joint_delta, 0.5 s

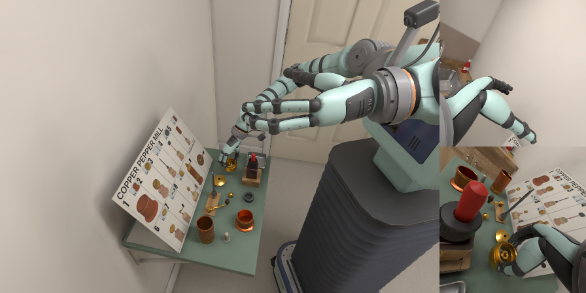R joints 18 55 -35 102 60 -55 29, 445 -278 916, 1 0 -100, 91 42 0, 39, tips 13 11 104, 21 63 105, 6 64 106. L joints 96 77 -53 125 -154 81 -46, 481 130 1501, 64 -75 -16, -75 -65 4, 81, tips 13 10 103, 18 -89 104, 3 -89 105. Torso joints 389. Base. Camera 595 397 1686, -12 -70 -70, -98 20 -3

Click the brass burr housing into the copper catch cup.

R636413416474584448398484t503534490i498484496m499481493 L500501501502500501500500 B500500500
